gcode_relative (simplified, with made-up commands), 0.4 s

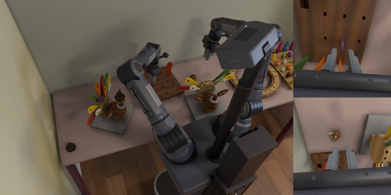R 481 -257 212, 1 14 -99, -100 1 -1, 16. L 524 74 138, 0 0 -100, -100 0 0, 24. Base. Camera -413 538 1318, 55 -25 -79, -42 -91 0

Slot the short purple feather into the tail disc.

T2 G91 G1 X0.7 Y0.1 Z-5.1
